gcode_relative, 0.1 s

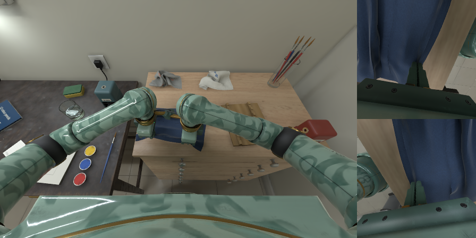R 361 -40 833, -1 0 -100, 99 -14 -1, 2. L 386 110 834, 1 0 -100, -100 8 0, 2. Base. Head 0 58. Camera 142 0 1339, 53 0 -85, 0 -100 0

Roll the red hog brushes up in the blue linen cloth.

T1 G91 G1 X-0.4 Y-0.9 Z1.0 A0.1 B0.0 C0.3 S2.9
T2 G91 G1 X-1.4 Y-0.5 Z0.5 A0.0 B0.0 C0.2 S3.0
